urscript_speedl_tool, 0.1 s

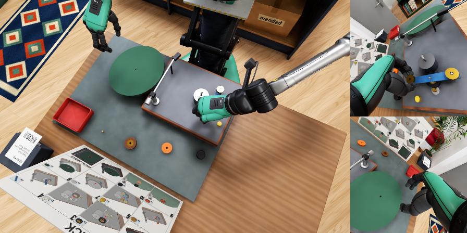R -239 538 435, 0 100 1, -47 1 -88, 48, tips 15 15 125, 24 79 126, 7 79 125, -10 40 66, -21 39 59. L 66 636 212, -2 100 -2, 99 2 -14, 18, tips 15 -28 124, 23 -60 125, 6 -61 125, -10 -43 56, -22 -42 51. Base. Camera 1588, -6 95 30, 100 6 0

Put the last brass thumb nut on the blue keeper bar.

speedl(in_tool([0.000, 0.000, 0.000, 0.00, 0.00, 0.00]), a=5) # right
rq_move(126) # right
set_thumb([0.000, 0.000, 0.000]) # right
set_index([0.000, 0.000, 0.000]) # right
set_middle([0.000, 0.000, 0.000]) # right
set_ring([0.000, 0.000, 0.000]) # right
set_little([0.000, 0.000, 0.000]) # right
speedl(in_tool([0.001, 0.001, 0.020, 0.00, 0.00, 0.00]), a=5) # left
rq_move(247) # left
set_thumb([0.000, 0.000, 0.000]) # left
set_index([0.000, 0.000, 0.000]) # left
set_middle([0.000, 0.000, 0.000]) # left
set_ring([0.000, 0.000, 0.000]) # left
set_little([0.000, 0.000, 0.000]) # left
set_base([0.000, 0.000, 0.00])
